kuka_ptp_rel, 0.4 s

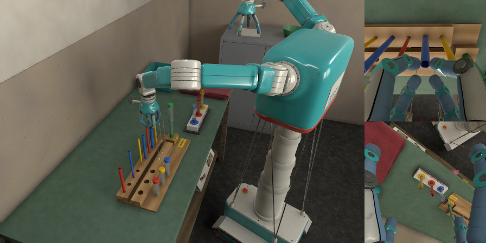R joints 113 51 -67 103 121 -101 -19, 359 -110 477, 0 0 -100, -19 98 0, 126, tips 0 -73 123, 72 0 123, 0 72 123, -72 0 123. L joints 87 78 -107 88 -74 63 -5, 470 464 179, -1 0 -100, 91 -42 -1, 21, tips 0 17 123, 17 0 123, 0 -17 123, -16 0 123. Torso joints 507. Base. Camera -255 1131 903, 51 -63 -59, -78 -63 -1

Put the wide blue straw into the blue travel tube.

R: PTP_REL {A1 0.01, A2 0.06, A3 0.03, A4 0.10, A5 0.03, A6 0.02, A7 0.05}
L: PTP_REL {A1 -2.25, A2 -1.43, A3 -0.13, A4 -1.01, A5 -0.61, A6 -2.23, A7 0.11}
L: GRIP(20.7)
